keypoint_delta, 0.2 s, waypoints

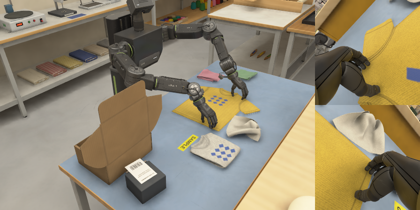R 229 869 1147, 0 100 0, 76 0 -65, 48, tips 13 9 104, 18 70 105, 3 69 105, -11 70 102, -23 72 92. L 442 869 1397, 0 100 0, -77 0 64, 48, tips 12 -9 104, 18 -70 105, 3 -70 105, -10 -70 102, -23 -72 92. Base. Camera 882, -2 55 84, 100 4 0

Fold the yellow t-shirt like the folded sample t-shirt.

R500507500503500498496500503t500500500i500499500m500500500r500500500 L500506499504500499496500505t500499500i500501500m500500500r500500500 B500499500
